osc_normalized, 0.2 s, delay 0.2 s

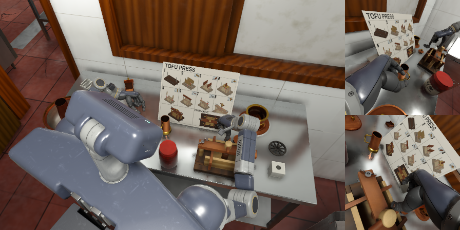R 586 -94 169, -1 -1 -100, 58 82 -1, 41, tips 23 9 125, 15 85 126, 6 43 74, -10 41 65, -21 39 60. L 469 312 201, -23 -73 -65, -96 30 0, 5, tips 15 -32 125, 16 -61 125, 6 -44 74, -10 -40 66, -22 -39 60. Base. Camera -107 -258 1179, 51 34 -79, 53 -85 -2

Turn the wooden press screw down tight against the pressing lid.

[-0.119, -0.104, 0.000, 0.000, 0.000, 0.000, 0.23, -0.018, -0.009, -0.001, 0.000, 0.000, 0.000, 0.000, 0.000, 0.000, 0.000, 0.000, 0.000, 0.000, 0.000, 0.000, 0.002, -0.002, 0.000, 0.000, 0.000, 0.000, 0.89, 0.000, 0.000, 0.000, 0.000, 0.000, 0.000, 0.000, 0.000, 0.000, 0.000, 0.000, 0.000, 0.000, 0.000, 0.000, 0.000, 0.000, 0.000]
